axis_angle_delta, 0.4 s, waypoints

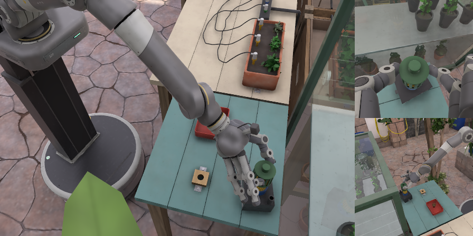R 943 -1 181, 80 1 -61, 0 -100 0, 51, tips 0 -38 175, 30 107 171, 0 36 178, -30 94 177. Camera 978 -438 947, -36 48 -80, 84 54 -5

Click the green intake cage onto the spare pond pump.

position: 0.0 0.0 -0.3; rotation: -0.34 -0.90 -0.28 0.3; gripper: 3.6; thumb: 0.0 3.4 -1.2; index: 0.0 0.0 0.0; middle: 0.0 -5.0 -2.2; ring: 0.0 0.0 0.0
